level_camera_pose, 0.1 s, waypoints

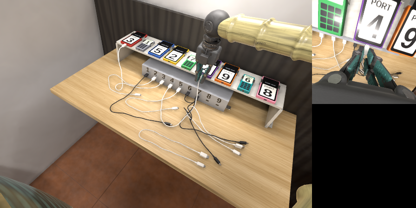R 226 470 610, 3 100 4, 85 0 -53, 11. Camera 1427, 4 73 68, 100 -6 0
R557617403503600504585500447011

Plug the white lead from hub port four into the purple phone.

R558617404504600505585500447000
